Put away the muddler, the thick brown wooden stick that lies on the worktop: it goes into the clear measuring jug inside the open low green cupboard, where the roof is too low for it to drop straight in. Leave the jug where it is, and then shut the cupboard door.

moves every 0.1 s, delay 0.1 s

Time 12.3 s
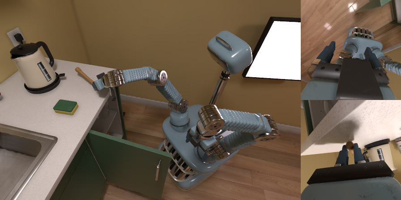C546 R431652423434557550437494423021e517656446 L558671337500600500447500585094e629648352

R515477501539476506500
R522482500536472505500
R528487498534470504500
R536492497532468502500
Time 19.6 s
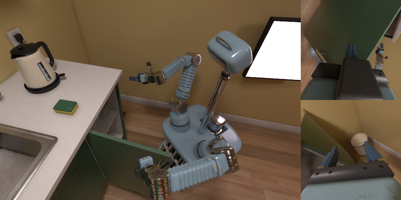C546 R478690487426541553565525571080e581664509 L495682329467570563479429568000e584665324

hold
R501498499 L502497500
L502496500
L501497500
R500499500
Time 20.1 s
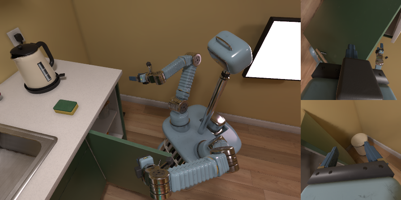C546 R478689487426541553565525571080e581664508 L496682329467570563479429568000e584665324

hold
hold
L503499507500500499500
L506500514
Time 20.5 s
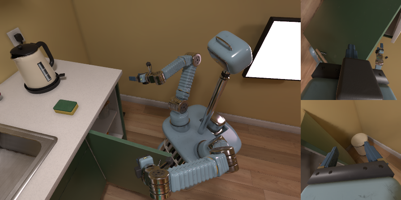C546 R477689487426541553565525571080e581664508 L495682329467570563479429568000e584665324

L507500519
L508499519
L508499522
L508498525
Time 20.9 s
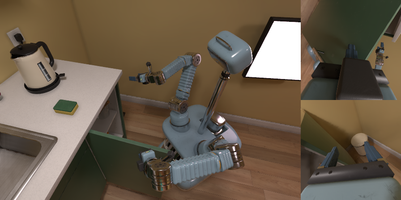C546 R477689487426541553565525571080e581664508 L498682337468570563479429568000e588661326

L508498531
L508498538501500501500
L507498549
L505498557502501502500
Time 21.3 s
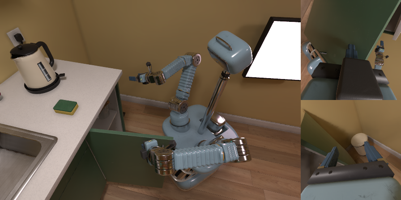C546 R477689487426541554565525571080e581664508 L501682353467570564479429567000e597655332

L501498563502501502500
L496498565503501503500
L489497565504501504500
L484497563504501504500
